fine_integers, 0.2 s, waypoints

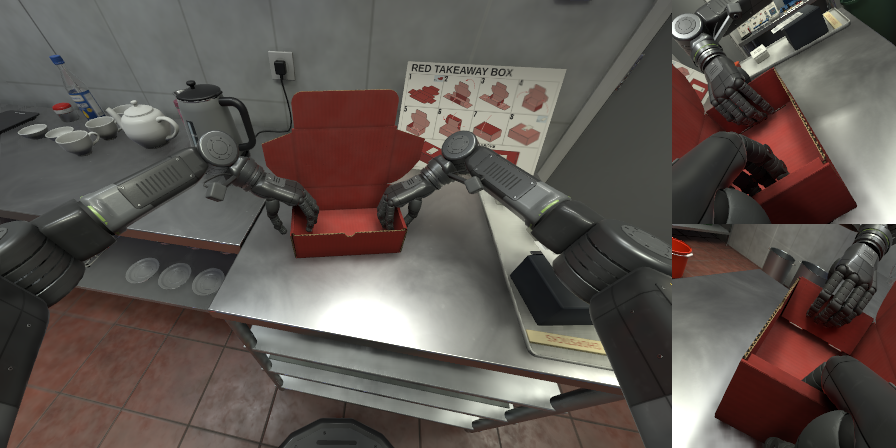R 568 -137 819, -20 13 -97, -7 99 14, 3, tips 16 35 123, 23 53 126, 4 53 125, -12 55 120, -28 55 109. L 545 94 847, -11 -16 -98, -9 98 -15, 45, tips 14 -15 125, 22 -74 125, 4 -75 126, -13 -75 121, -27 -77 109. Base. Head 0 38. Camera 151 1 1276, 69 0 -73, 1 -100 0
56769,-13661,81851,1170,-29369,-2011,287,1622,3534,12308,2285,5299,12583,418,5342,12466,-1249,5487,12015,-2752,5524,10885,54513,9423,84722,1164,-30124,2356,4487,1423,-1505,12474,2155,-7448,12531,428,-7536,12566,-1256,-7528,12122,-2727,-7695,10904,0,0,0,65,6655

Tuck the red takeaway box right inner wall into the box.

56658,-13715,80534,983,-29051,-1950,0,1981,6632,10809,1885,3298,11585,443,4464,12006,-1233,5339,11952,-2773,5377,10843,54475,9676,88618,1122,-30837,2175,4028,1500,-1774,12402,2159,-7403,12522,428,-7336,12466,-1258,-7509,12121,-2735,-7741,10913,4,-3,0,67,6655
